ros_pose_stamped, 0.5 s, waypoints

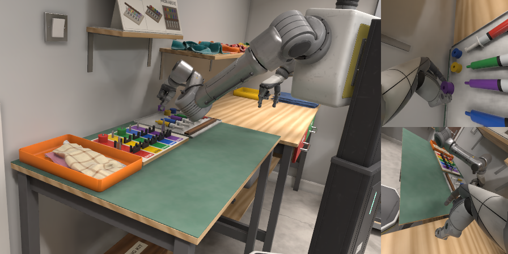R 408 -224 129, 0 0 -100, 34 94 0, 47, tips 12 8 134, 16 94 136, 7 47 81, -11 43 71. L 764 129 60, 20 32 -93, -85 53 0, 18, tips 15 -26 134, 17 -72 135, 7 -49 68, -11 -47 60. Base. Camera -400 1083 434, 68 -68 -29, -68 -73 11
right_pose: {position: {x: 0.4079, y: -0.2236, z: 0.1294}, orientation: {x: -0.171, y: -0.985, z: -0.001, w: 0.002}}
right_gripper: {position: 0.0465}
right_thumb: {thumb_x: 0.0115, thumb_y: 0.0076, thumb_z: 0.1342}
right_index: {index_x: 0.0163, index_y: 0.0938, index_z: 0.1357}
right_middle: {middle_x: 0.0070, middle_y: 0.0469, middle_z: 0.0805}
right_ring: {ring_x: -0.0106, ring_y: 0.0434, ring_z: 0.0712}
left_pose: {position: {x: 0.7640, y: 0.1293, z: 0.0600}, orientation: {x: -0.475, y: 0.859, z: 0.093, w: 0.168}}
left_gripper: {position: 0.0180}
left_thumb: {thumb_x: 0.0146, thumb_y: -0.0260, thumb_z: 0.1339}
left_index: {index_x: 0.0172, index_y: -0.0719, index_z: 0.1352}
left_middle: {middle_x: 0.0073, middle_y: -0.0485, middle_z: 0.0676}
left_ring: {ring_x: -0.0106, ring_y: -0.0468, ring_z: 0.0604}
base: {forward: 0.0000, left: 0.0000, turn_left: 0.000}

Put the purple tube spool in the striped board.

right_pose: {position: {x: 0.4077, y: -0.2230, z: 0.1297}, orientation: {x: -0.171, y: -0.985, z: -0.001, w: 0.002}}
right_thumb: {thumb_x: 0.0117, thumb_y: 0.0075, thumb_z: 0.1342}
right_index: {index_x: 0.0163, index_y: 0.0931, index_z: 0.1357}
right_middle: {middle_x: 0.0066, middle_y: 0.0469, middle_z: 0.0803}
right_ring: {ring_x: -0.0106, ring_y: 0.0431, ring_z: 0.0715}
left_pose: {position: {x: 0.6779, y: 0.2981, z: 0.0877}, orientation: {x: -0.475, y: 0.859, z: 0.094, w: 0.167}}
left_gripper: {position: 0.0030}
left_thumb: {thumb_x: 0.0155, thumb_y: -0.0406, thumb_z: 0.1301}
left_index: {index_x: 0.0186, index_y: -0.0586, index_z: 0.1315}
left_middle: {middle_x: 0.0073, middle_y: -0.0480, middle_z: 0.0680}
left_ring: {ring_x: -0.0106, ring_y: -0.0461, ring_z: 0.0607}
base: {forward: 0.0000, left: -0.0001, turn_left: 0.000}
